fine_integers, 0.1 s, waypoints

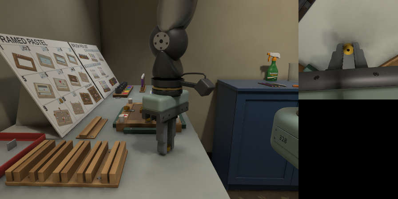R 363 -73 17, 0 0 -100, 61 79 0, 18. Base. Camera 392 326 219, 2 -97 -23, -100 -2 0
36324,-7334,1690,-10194,-29711,50,1839,0,0,0

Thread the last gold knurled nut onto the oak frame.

36324,-7334,5690,-3583,-31224,43,0,2,64,0
